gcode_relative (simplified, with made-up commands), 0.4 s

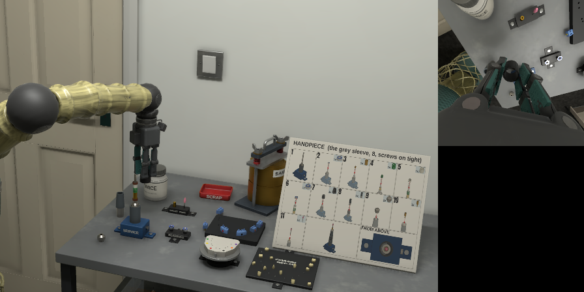R 660 -124 172, -1 0 -100, 46 -89 0, 29. Base. Camera 562 -1902 896, 17 93 -34, 99 -16 5

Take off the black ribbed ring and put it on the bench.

G91 G1 X4.3 Y12.4 Z-83.1 A-0.5 B0.0 C-16.7 S22.9
